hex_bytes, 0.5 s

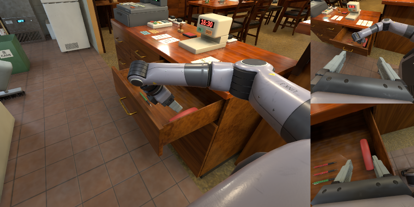R 71 386 465, 57 77 28, 43 1 -90, 60. L -184 60 162, 52 57 64, 67 18 -72, 94. Camera 506, 0 64 77, 100 0 0

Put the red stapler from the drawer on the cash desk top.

77D8BFA908107FF7EC5C9800800800800800800000
